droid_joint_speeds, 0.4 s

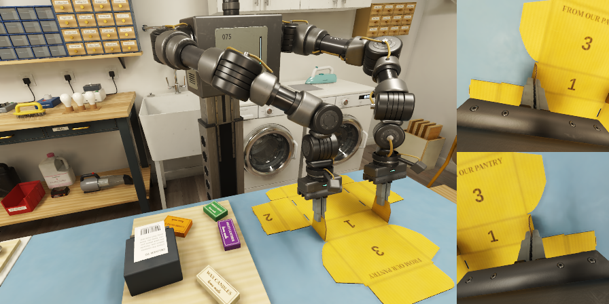R joints 83 -7 -120 60 -60 -4 -9, 601 -19 820, 20 -4 -98, -18 -98 0, 2. L joints 83 18 -115 68 -53 -4 -48, 641 197 819, 20 -4 -98, -18 -98 0, 2. Torso joints 783. Base. Camera 963 -462 1304, -81 37 -45, 44 90 -5

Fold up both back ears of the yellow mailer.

[0.01, 0.05, -0.06, -0.14, 0.11, 0.11, -0.26, 0.82, -0.02, -0.16, 0.02, -0.25, -0.05, 0.07, 0.05, 0.82, 0.000, 0.000, 0.000, 0.000]
